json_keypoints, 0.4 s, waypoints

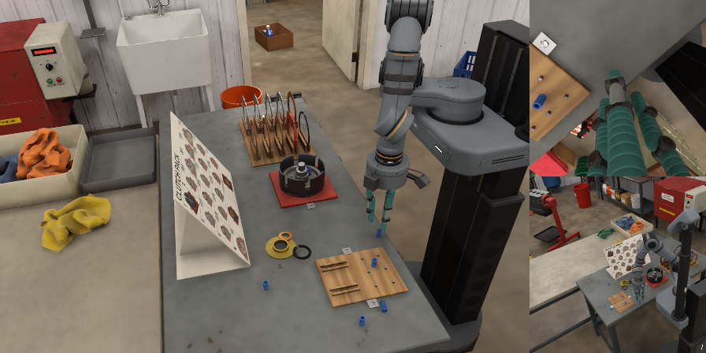R 339 173 944, 0 -1 -100, -1 -100 1, 32. Base. Camera 771 960 1753, -13 -79 -60, -98 21 -6
{"arm": {"points": [339.1, 174.2, 1063.8, 339.0, 199.0, 943.5, 338.6, 147.0, 944.0]}, "base": [0.0, 0.0, 0.000]}

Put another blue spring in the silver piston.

{"arm": {"points": [338.1, 175.2, 1054.7, 337.9, 197.3, 934.5, 337.6, 151.2, 934.9]}, "base": [0.0, -0.1, 0.000]}
